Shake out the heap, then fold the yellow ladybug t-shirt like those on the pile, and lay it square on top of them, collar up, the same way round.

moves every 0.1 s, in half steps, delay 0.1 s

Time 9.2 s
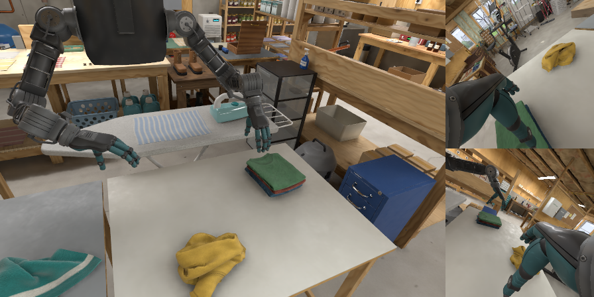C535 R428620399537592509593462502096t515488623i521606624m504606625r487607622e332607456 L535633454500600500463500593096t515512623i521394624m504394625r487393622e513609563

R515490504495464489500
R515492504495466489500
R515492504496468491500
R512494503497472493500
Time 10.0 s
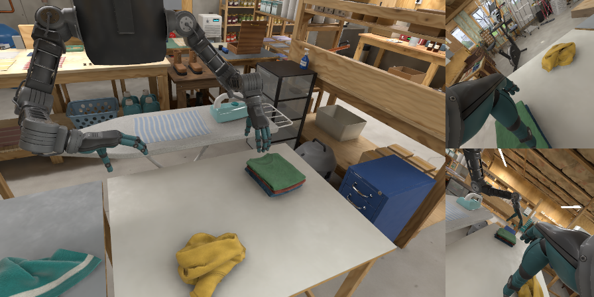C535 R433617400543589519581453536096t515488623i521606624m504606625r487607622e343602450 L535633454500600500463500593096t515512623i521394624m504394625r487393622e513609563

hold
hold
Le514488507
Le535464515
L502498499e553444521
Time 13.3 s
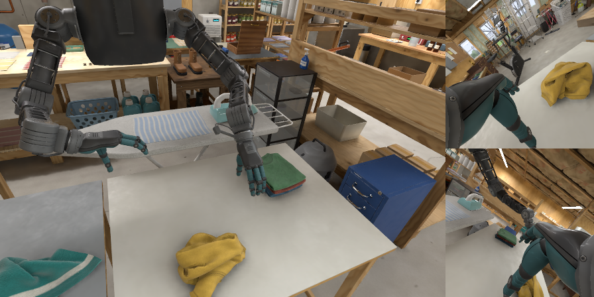C535 R433617400542589519581454536096t515488623i521606624m504606625r487607622e343602450 L525644403505599488463513592096t515512623i521394624m504394625r487393622e516595523

L486520469
L493512483
hold
hold
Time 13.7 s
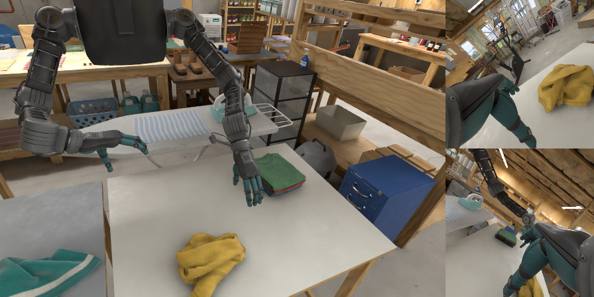C535 R433617400542589519581454536096t515488623i521606624m504606625r487607622e343602450 L523647399505599487463514592096t515512623i521394624m504394625r487393622e513595519

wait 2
L498500494499500498500t500495501i500505501m500506500r500506500
L497500488t500489501i500512501m500512500r500512500
L493498479497500499500t500487501i500514501m500512500r500512500
L491498474t500489500i500510500m500511500r500511500
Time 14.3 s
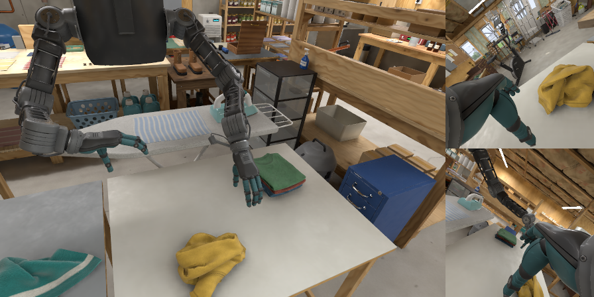C535 R433617400542589519581454536096t515488623i521606624m504606625r487607622e343602450 L523647397506599486463515592086t515504624i521404626m504402625r488402622e511595517

L488498466496500500500t500489501m500503500r500506500
R500500500 L486498462495500498500t500497500m500504500r500504500
L486498462t500487500i500507500m500504500
L486498462497500497500t500501500i500500499m500501500
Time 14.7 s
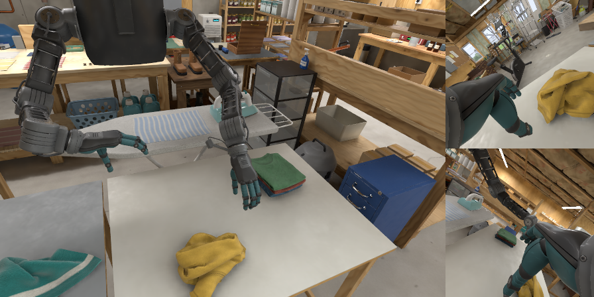C535 R433617400542589519581454536096t515488623i521606624m504606625r487607622e343602450 L520646390506598484463518591069t515494625i521411626m504410625r488410622e507594510

L489498464495500498500t500503500i500499500m500501500
L489498470m500499500
L492498477497500499500
L494500485
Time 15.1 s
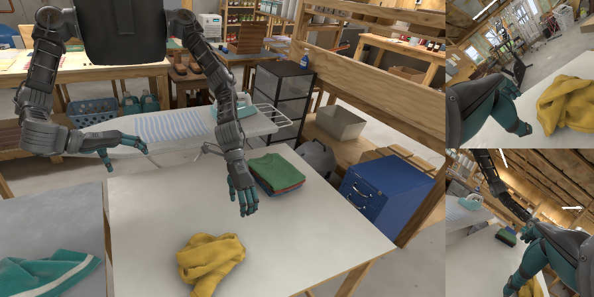C535 R433617400542589519581454536096t515488623i521606624m504606625r487607622e343602450 L518646383507598481464520591069t515494625i521411625m504411625r488411622e502592505

L497500493499500498500
hold
hold
hold
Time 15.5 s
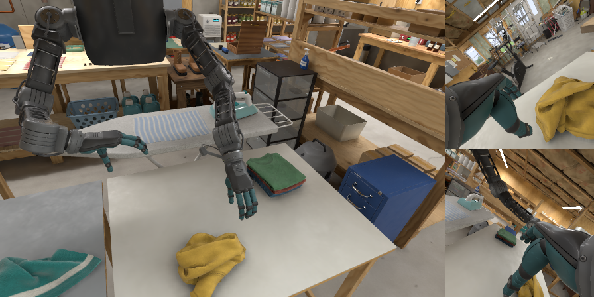C535 R433617400542589519581454536096t515488623i521606624m504606625r487607622e343602450 L517646382508598481464521591069t515495625i521411626m504411625r488411622e501592504

R500504500 L500504500
R500516500e501516502 L500516500e504512500
R500534500e500534500 L500532500e504530500
R500548500e500548500 L501548502e503546501
R500554500e501550502 L500556500e497550499
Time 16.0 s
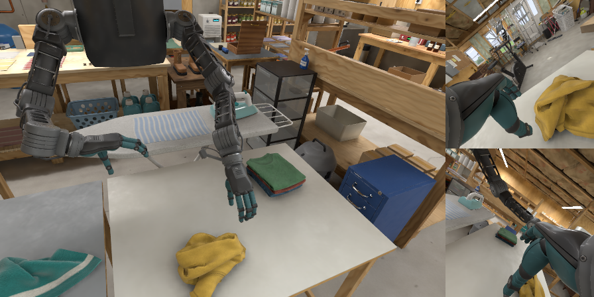C535 R433622400542589519581454536096t515488623i521606624m504606625r487607622e343607450 L517650382508598481464521591069t515495625i521411626m504411625r488411622e501597503

R500556500e499550503 L499558498e496550500
R500554500e499548503 L500552500e497548499
R500546500e498546501 L500544500e501546502
R500536500e500544500 L500536500e503544503
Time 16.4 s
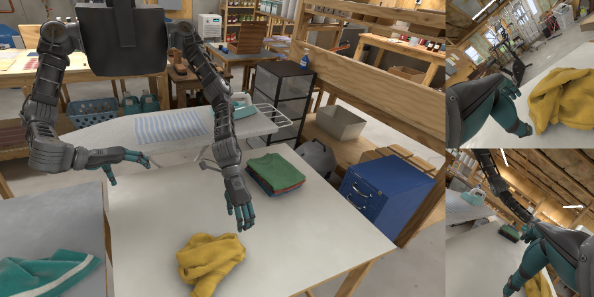C535 R433632400542589519581454536096t515488623i521606624m504606625r487607622e344615450 L517661382508598481464521591069t515495625i521411626m504411625r488411622e501605503

R500520500e499532498 L500522500e506534504
hold
hold
hold
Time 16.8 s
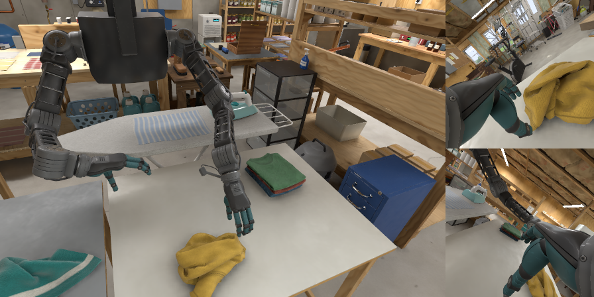C535 R433637400542589519581454536096t515488623i521606624m504606625r487607622e343622449 L517666382508598481464521591069t515495625i521411626m504411625r488411622e502612504

hold
hold
R500502500 L500508500
L499514498
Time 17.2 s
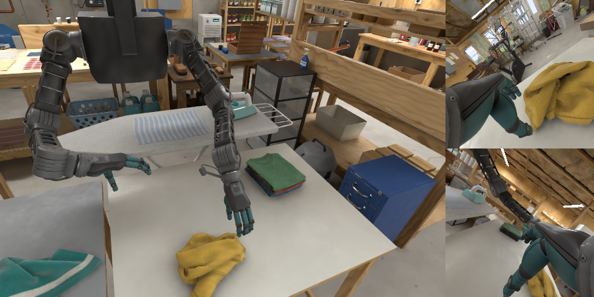C535 R433637400542589519581454536096t515488623i521606624m504606625r487607622e343622450 L517666382508598481464521591069t515495625i521411626m504411625r488411622e501611503

L497522499
L497528499
L497536497
L497540497
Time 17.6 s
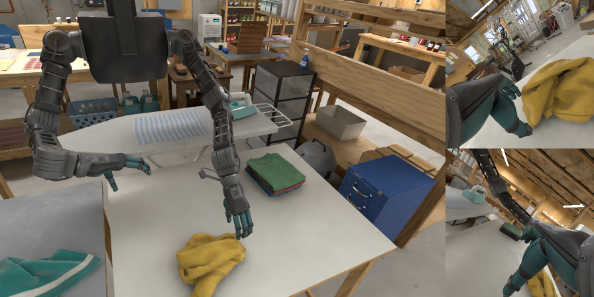C535 R433637400542589519581454536096t515488623i521606624m504606625r487607622e343622450 L517670381508598481464521591069t515495625i521411626m504411625r488411622e500612503

L495538498
L495534498
L497526499
L499516498501498502500
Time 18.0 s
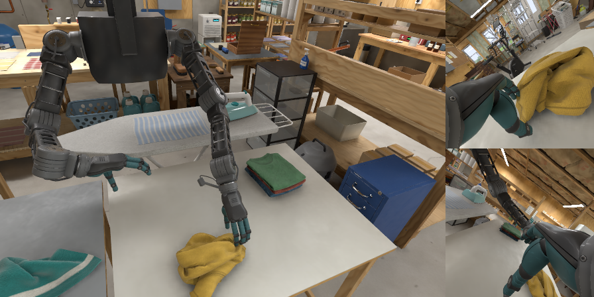C535 R433637400542589519581454536096t515488623i521606624m504606625r487607622e343622450 L516677381508598481464521591069t515495625i521411626m504411625r488411622e495613500

L500508500
L500506500500500500500
hold
hold
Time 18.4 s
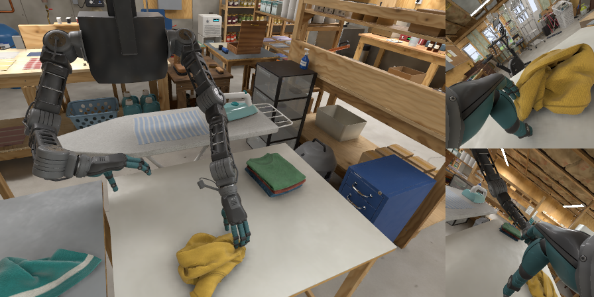C535 R433637400542589519581454536096t515488623i521606624m504606625r487607622e343622450 L516679380508598481463521591070t515496625i521411626m504411625r488411622e493612499

Lt500498500i500503500m500504500r500504500
Lt500496500i500504500m500505500r500505500
Li500504500m500505500r500505500
L501506502t500496500i500504500m500505500r500505500
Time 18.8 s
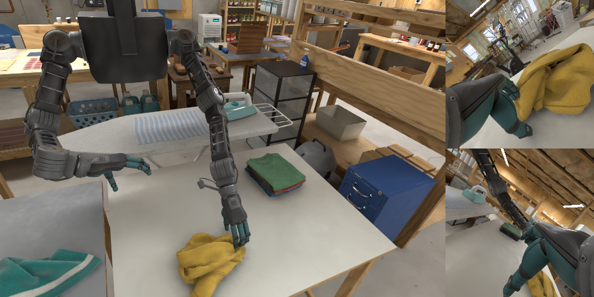C535 R433637400542589519581454536096t515488623i521606624m504606625r487607622e343622450 L516679380508598481463520591065t515495624i521414626m504415625r488415622e493612499

L501506502t500496500i500505500m500505500r500505500
Lt500495500i500505500m500505500r500505500
Li500505500m500505500r500505500
Lt500495500i500505500m500505500r500505500
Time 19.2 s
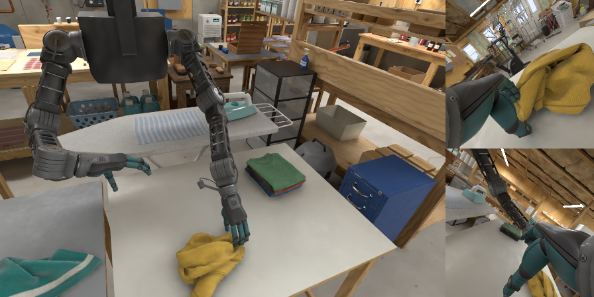C535 R433637400542589519581454536096t515488623i521606624m504606625r487607622e343622450 L516679380507598481463520591057t515492624i521420626m504421625r488421622e493612499

Lt500495500i500505500m500505500r500505500
Lt500495500i500505500m500505500r500505500
Lt500494500i500505500m500505500r500505500
Lt500494500i500506500m500505500r500505500
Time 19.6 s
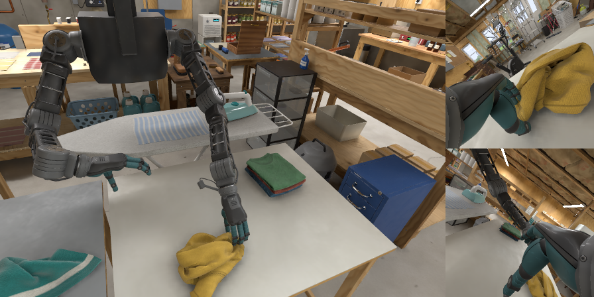C535 R433637400542589519581454536096t515488623i521606624m504606625r487607622e343622450 L516679380508598481463520591046t515488624i521426626m504428625r488428622e493612499

Lt500494500i500506500m500505500r500505500
Lt500495500i500506500m500505500r500505500
Lt500495500i500506500m500505500r500505500
Lt500495500i500506500m500505500r500505500
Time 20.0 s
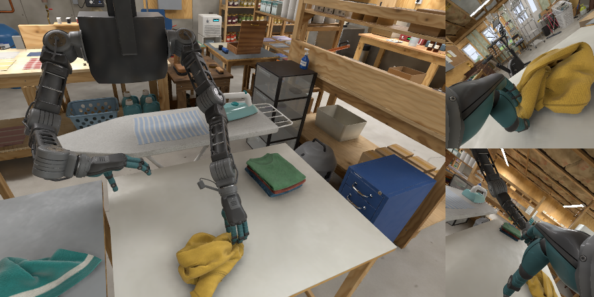C535 R433637400542589519581454536096t515488623i521606624m504606625r487607622e343622450 L516679381508598481463521591035t515482624i521432626m504433625r488433622e493612499

Lt500495500i500506500m500505500r500505500
Lt500495500i500506500m500505500r500505500
Lt500495500i500507500m500505500r500505500
Lt500494500i500507500m500505500r500505500
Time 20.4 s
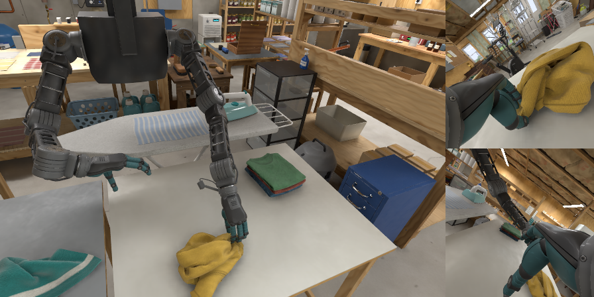C535 R433637400542589519581454536096t515488623i521606624m504606625r487607622e343622450 L516680381508598481463521591021t515476624i521440626m504440625r488440622e493612499

Lt500494500i500507499m500505500r500505500
Lt500494500i500508499m500505500r500505500
Lt500494500i500507499m500505500r500505500
Lt500494500i500506499m500506500r500505500
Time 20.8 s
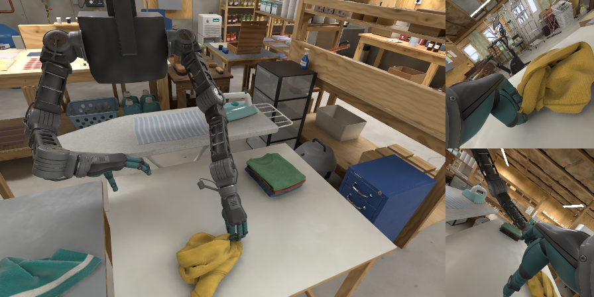C535 R433637400542589519581454536096t515488623i521606624m504606625r487607622e343622450 L516680381508598481463521591008t515470625i521448626m504446626r488446622e493612499

Lt500494500i500505499m500506500r500505500
Lt500493500m500506500r500505500
Lt500492499m500504499
Lt501493498
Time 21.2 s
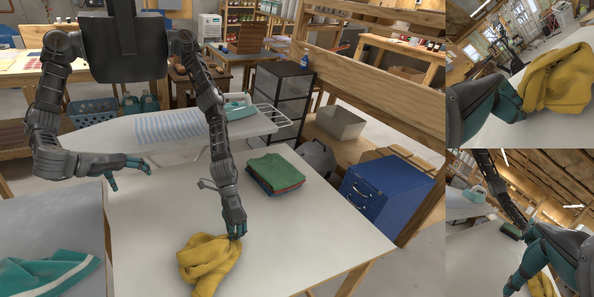C535 R433637400542589519581454536096t515488623i521606624m504606625r487607622e343622450 L516680381508598481463521591001t515467626i522450626m504451626r488452622e493612499

Lt502477492i498513495m500507496
Lt504463483i497521490m501511494
Lt506457477i496526486m502513492
Li497526486
L500502500
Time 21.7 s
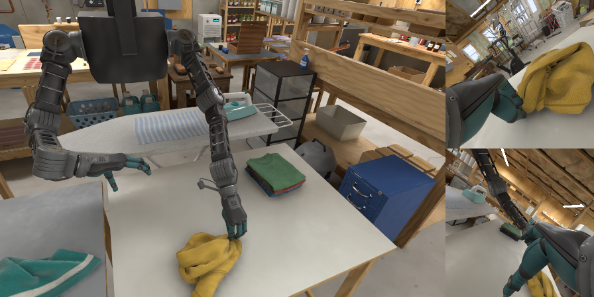C535 R433637400542589519581454536096t515488623i521606624m504606625r487607622e343622450 L516680381508598481463521591000t515464625i522449626m503454625r488453622e493612499

L500504500
hold
hold
L498504501
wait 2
L501506502
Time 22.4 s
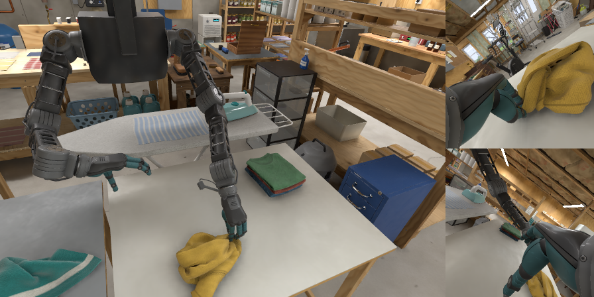C535 R433637400542589519581454536096t515488623i521606624m504606625r487607622e343622450 L516680380508598481463521591000t515464625i521449626m503454625r488453622e493612498

hold
L499506503
hold
L499508503
hold
L499508503m502511494
L499510503
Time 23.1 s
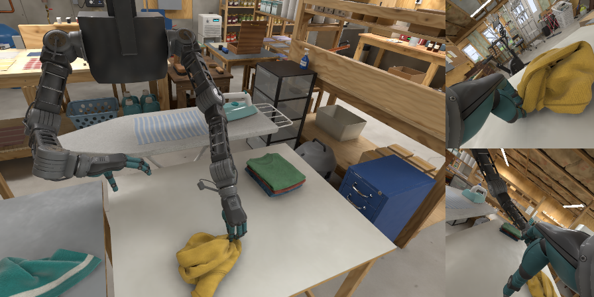C535 R433637400542589519581454536096t515488623i521606624m504606625r487607622e343622450 L516680380508598481464521591000t515464625i521449626m503454625r488453622e493612498

hold
hold
L498512505
hold
hold
L498514505
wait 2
L498516505
hold
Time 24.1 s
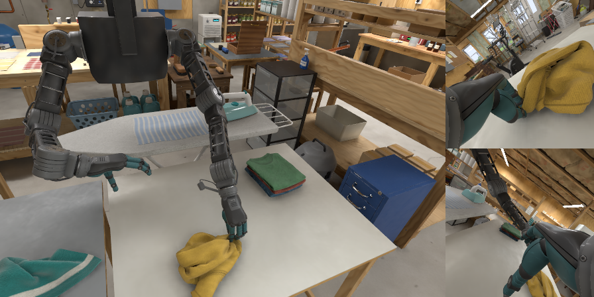C535 R433637400542589519581454536096t515488623i521606624m504606625r487607622e343622450 L516680380508598480464521591000t515464625i521449626m504454625r488453622e492612498

hold
L498514505
R498494501e500494500 L498510505e497494499
R498482501e500482500 L498496505e497482499
R498466501e500468500 L498480505e498468501
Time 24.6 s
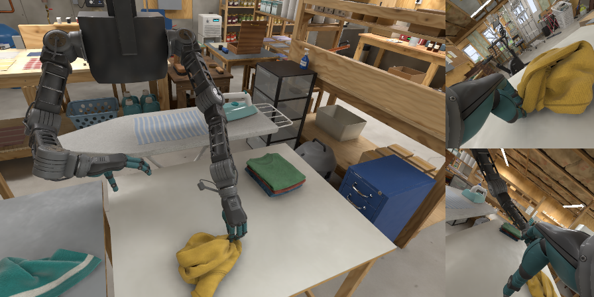C535 R433636400542589519581454536096t515488623i521606624m504606625r487607622e344620449 L516680380508598481464521591000t515464625i521449626m504454625r488453622e492610498

R498454501e498458501 L499460503e502462504
R500446500e499456498 L502446499e508460508
R502454499e500458500 L502452499e504460505
R500460500e500460500 L498460501e501460502
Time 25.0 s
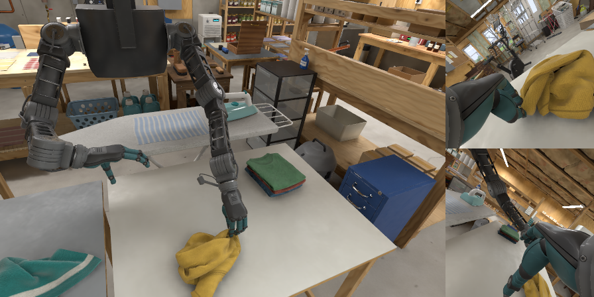C535 R433626400542589519581454536096t515488623i521606624m504606625r487607622e343611449 L516672381508598481463521591000t515464625i521449626m504454625r488453622e493603499

R500464500e499460503 L498462501e498460501
R500460500e498460501 L500458500e500458500
R500460500e500460500 L500458500e500458500
R500458500e498458501 L500458500e500458500
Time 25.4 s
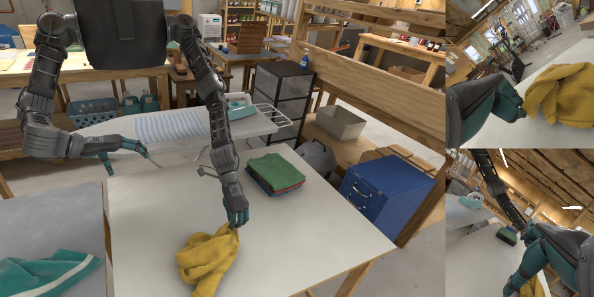C535 R433618400542589519581454536096t515488623i521606624m504606625r487607622e343603449 L516663381508598481463521591000t515464625i521449626m504454625r488453622e493594499

R500458500e500458500 L500458500e500458500
R500460500e500460500 L500460500e497458499
R500464500e501460502 L500464500e497458497
R500474500e500462504 L500474500e491458493
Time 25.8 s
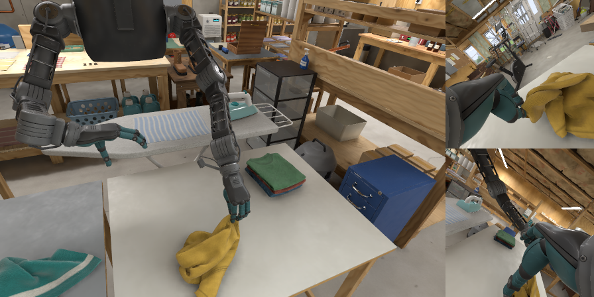C535 R433610400542589519581454536096t515488623i521606624m504606625r487607622e343594449 L516655381508598481463521591000t515464625i521449626m504454625r488453622e493585498

R500488500e499478503 L500486500e491474495
Le497492499
hold
hold
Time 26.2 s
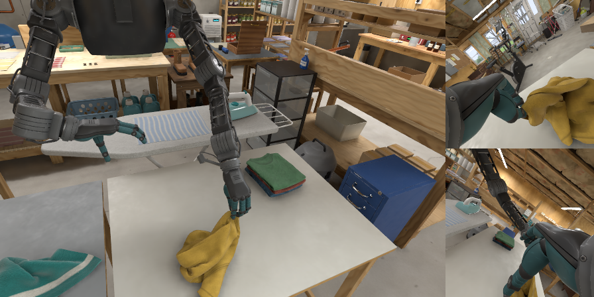C535 R433608400542589519581454536096t515488623i521606624m504606625r487607622e343592450 L516653381508598481463521591000t515464625i521449626m504454625r488453622e492582498

hold
R500498500
L498494501
L497482503497500499500
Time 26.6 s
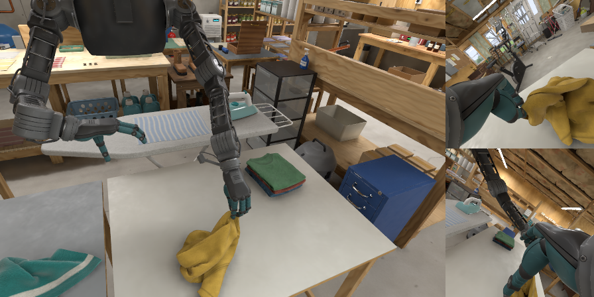C535 R433607400542589519581454536096t515488623i521606624m504606625r487607622e343592450 L516652381508598481463521591000t515464625i521449626m504454625r488453622e492582498

L496468506
L492452512497500499500
L488434514496500500500
L488420518496500500500
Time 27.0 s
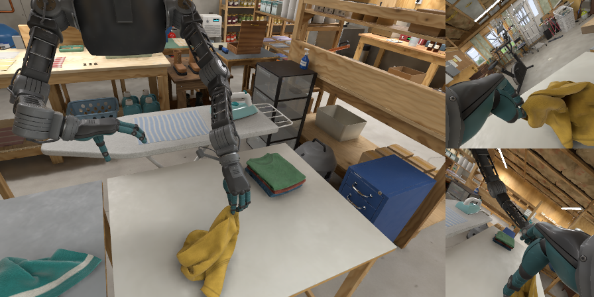C535 R433607400542589519581454536096t515488623i521606624m504606625r487607622e343592450 L514644382509597479464523590000t515464625i521449626m504454625r488453622e500585505

L486412519495500498500
L483410521495500498500e540494533
L481412521495500498500e538490527
L482410523496500500500
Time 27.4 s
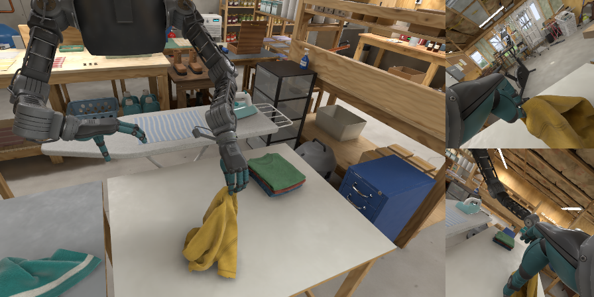C535 R433607400542589519581454536096t515488623i521606624m504606625r487607622e343592450 L511627386510596475464527589000t515463625i521449626m504454625r488453622e508585512

L482412523495500498500
L482412523495500498500
L482414525495500498500
L482412525495500498500
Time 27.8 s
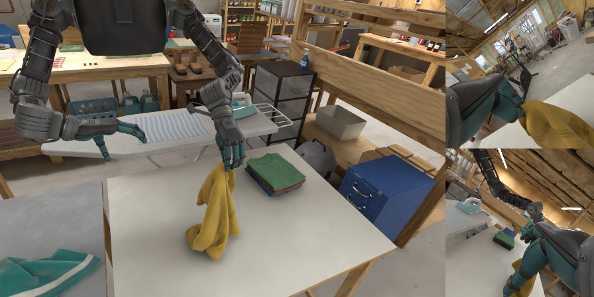C535 R433607400542589519581454536096t515488623i521606624m504606625r487607622e343592450 L507609391512595471464531588000t515463625i521449626m504454625r488453622e513583516

L481414526492500497500e523482512
L480414528492502497500
L480416530492502497500
L480414530492500497500
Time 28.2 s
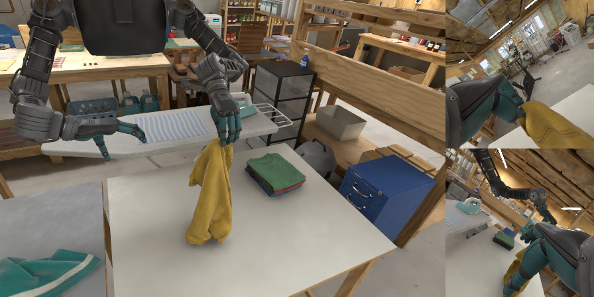C535 R433607400542589519581454536096t515488623i521606624m504606625r487607622e343592450 L504591397514593466465536586000t515463625i521449626m504454625r488453622e517579519

L478414529490500498500
L479414531490500498500
L479418533492500497500
L478418534491500495500e513476499
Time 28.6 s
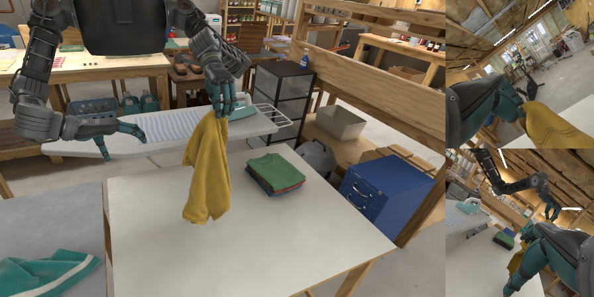C535 R433607400542589519581454536096t515488623i521606624m504606625r487607622e343592450 L500575402515591461466542584000t515463624i521449626m504454625r488453622e519577520

L477420532491500495500
L480428530492500497500
L482440525495500498500
L486454519496500500500
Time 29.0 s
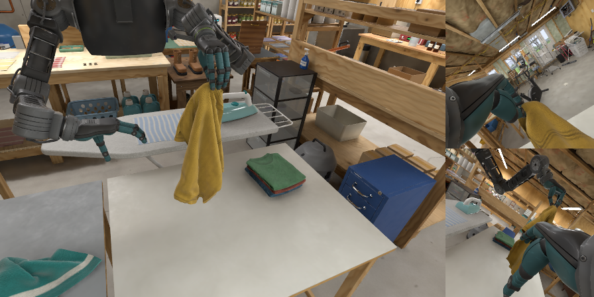C535 R433607400542589519581454536096t515488623i521606624m504606625r487607622e343592450 L495557410518587455467549581000t515463624i522448626m504454625r488453622e521572519

L490470513497500499500
hold
hold
hold
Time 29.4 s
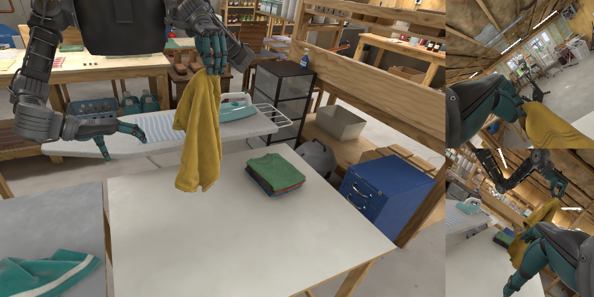C535 R433607400542589519581454536096t515488623i521606624m504606625r487607622e343592450 L494552412519587454467550580000t515463624i522448626m504454625r488453622e522571518

L500500500
hold
hold
hold
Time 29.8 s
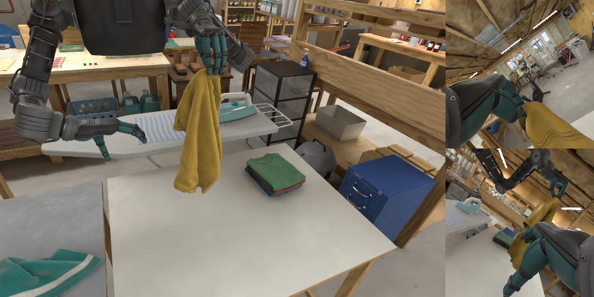C535 R433607400542589519581454536096t515488623i521606624m504606625r487607622e343592450 L494552412519587454467550580000t515463624i522448626m504454625r488453622e522571518

hold
hold
hold
hold
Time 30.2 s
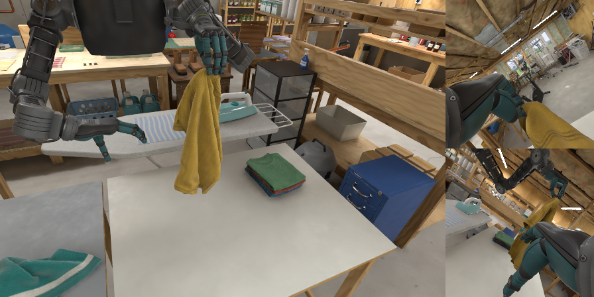C535 R433607400542589519581454536096t515488623i521606624m504606625r487607622e343592450 L494552412519587454467550580000t515463624i522448626m504454625r488453622e522571518

hold
hold
hold
hold
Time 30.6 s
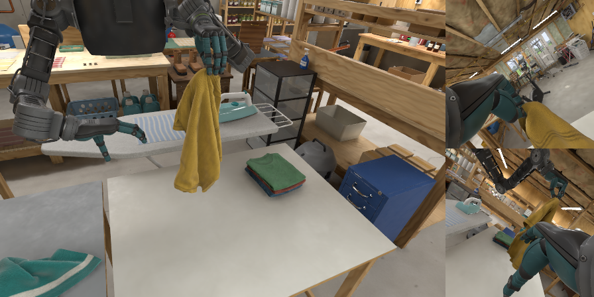C535 R433607400542589519581454536096t515488623i521606624m504606625r487607622e343592450 L494552412519587454467550580000t515463624i522448626m504454625r488453622e522571518

hold
hold
hold
hold
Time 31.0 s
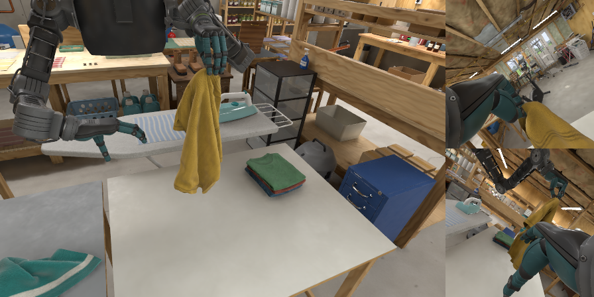C535 R433607400542589519581454536096t515488623i521606624m504606625r487607622e343592450 L494552412519587454467550580000t515463624i522448626m504454625r488453622e522571518

R497500497500502500500 L504502500500504500500
R491500493501506502500 L510504502500510500500
R484502489499510503500 L516506506500516500500
R480502485500512504500 L519508509502520499500
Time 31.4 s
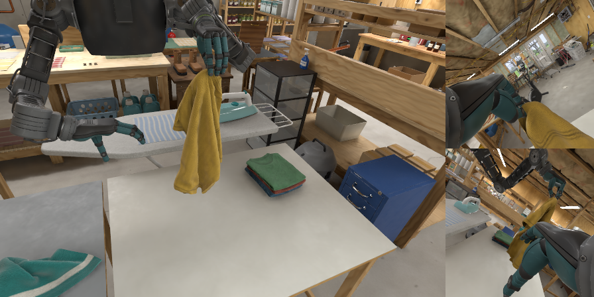C535 R431607399542589517583454533096t515488623i521606624m504606625r487607622e342592450 L495553412516587453473550582000t515463624i522448626m504454625r488453622e523571521

R474502481500516504500 L524514509504526500500
R471502478501518506500 L528514510504530500500
R472502480499518507500 L530514509504530500500
R471502478499518507500 L530514509504530500500
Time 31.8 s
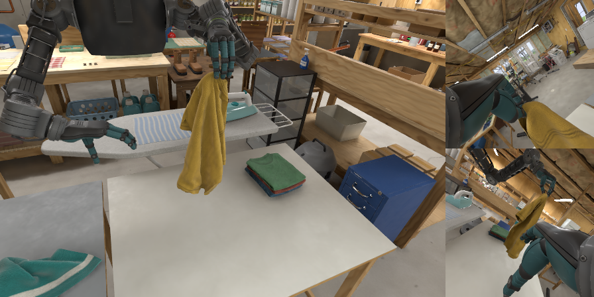C535 R426608395540591512588458523096t515488623i521606624m504606625r487607622e336593451 L500556414507588453490547588000t516463624i521448626m504454625r488453622e528571530

R471502478499518507500 L530514509504530498500
R471502478499518507500 L531516511504530498500
R471502478499516507500 L531516511504530500500
R471502478499518507500 L530514509504530500500
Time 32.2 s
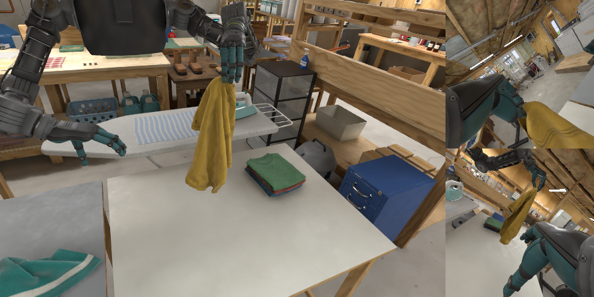C535 R420608390536593507592463512096t515488623i521606624m504606625r487607622e331593452 L506559417498590456509544589000t516463624i521448626m504454625r488453622e531569537

R471502478499518507500 L530514509504530500500e510486518
R471502478500518504500 L528516510504532500500
R471502478500518504500 L530514509504530498500
R471504478499518507500 L527516508504530498500
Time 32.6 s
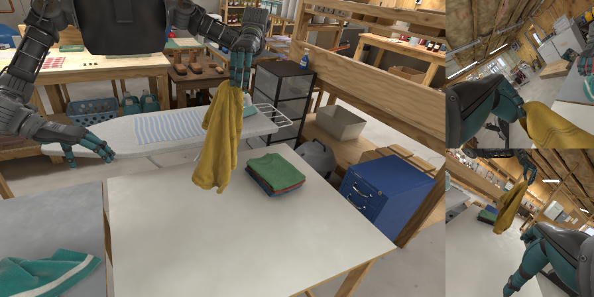C535 R414609385533594502594467500096t515488623i521606624m504606625r487607622e327592453 L512562419489591460529542586000t516463624i521448626m504454625r488453622e533567539

R471502478499518507500 L527516508504530500500
R471502478499516507500 L528514510504530500500
R474502481499516507500 L526512509504528498500
R477502482499514507500 L520512506504526498500
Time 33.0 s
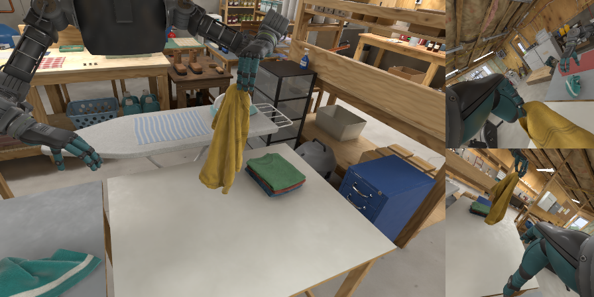C535 R408609381529596498595471490096t515488623i521606624m504606625r487607622e324592453 L516565420482592465544540580000t516463624i521448626m504455625r488453622e532567537

R484500487500510504500 L515510504504520498500
R487500490499508503500 L512506503502512499500
L507502501502506499500
L503502501
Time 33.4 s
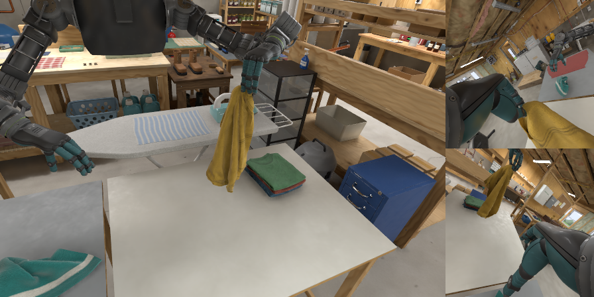C535 R405609378526597495595474483096t515488623i521606624m504606625r487607622e321591454 L519567421478592469554538575000t516463624i521448626m504455625r488453622e531567534

hold
hold
R500500500
hold
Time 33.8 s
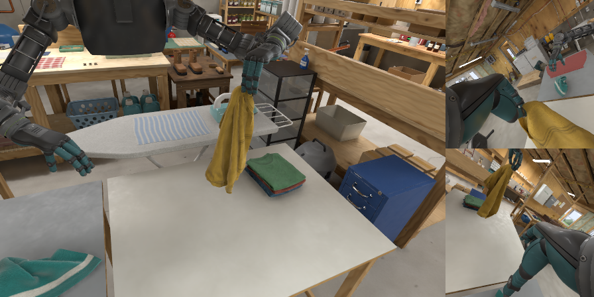C535 R404610378526597495595474483096t515488623i521606624m504606625r487607622e321591454 L519567422478593470555538575000t516463624i521448626m504455625r488453622e531567533

hold
hold
hold
hold
